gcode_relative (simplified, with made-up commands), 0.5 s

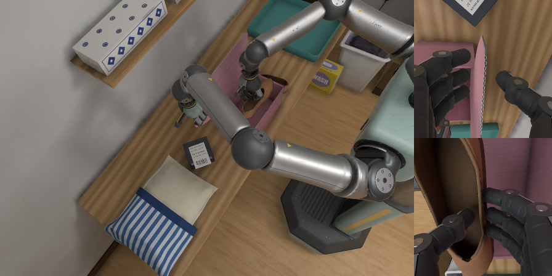R 570 20 229, -3 -1 -100, 100 1 -3, 10, tips 0 -18 144, 23 9 146, 0 10 146, -23 9 146. L 673 264 334, 13 -14 -98, 99 3 12, 27, tips 0 23 145, 23 -22 146, 0 -22 146, -23 -22 146. Base. Camera 219 620 1276, 34 -29 -90, -81 -58 -12

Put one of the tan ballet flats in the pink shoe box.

T1 G91 G1 X-2.8 Y-0.2 Z-77.0 A0.5 B1.0 C-0.5 S0.0
T2 G91 G1 X0.1 Y0.3 Z-0.1 A0.0 B0.0 C0.0 S28.0
